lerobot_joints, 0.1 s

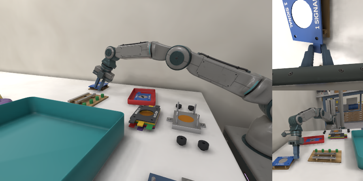R joints 11 62 -1 32 11 59 70, 855 -134 27, 46 4 -89, -88 -7 -47, 17. Torso joints 374. Base. Camera 416 521 231, 28 -92 -28, -96 -29 2
{"j1.pos": 11.4, "j2.pos": 62.4, "j3.pos": -1.4, "j4.pos": 32.5, "j5.pos": 10.6, "j6.pos": 58.9, "j7.pos": 70.1, "grip.pos": 15, "t1.pos": 374.1, "forward.pos": 0.0, "left.pos": 0.0, "turn_left.pos": 0.0}

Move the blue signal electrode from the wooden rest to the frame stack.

{"j1.pos": 11.3, "j2.pos": 61.5, "j3.pos": -1.5, "j4.pos": 31.6, "j5.pos": 10.5, "j6.pos": 60.5, "j7.pos": 70.5, "grip.pos": 0, "t1.pos": 374.2, "forward.pos": 0.0, "left.pos": 0.0, "turn_left.pos": 0.0}
